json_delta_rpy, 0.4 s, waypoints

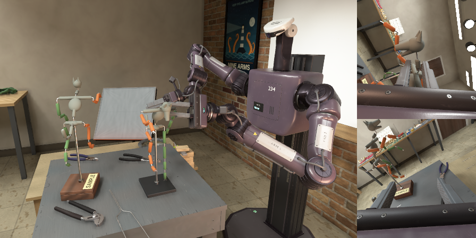R 603 -231 1019, 95 -19 -26, -28 -88 -39, 80. L 654 88 1084, 98 -12 17, -21 -38 90, 21. Base. Camera 1003 791 1281, -45 -85 -28, -88 47 0

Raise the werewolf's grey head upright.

{"right": {"position": {"x": 0.9, "y": 0.0, "z": -0.3}}, "left": {"position": {"x": 1.2, "y": 13.4, "z": -6.1}, "rotation": {"roll": 25.6, "pitch": -4.8, "yaw": 4.6}, "grip": 0.34}}
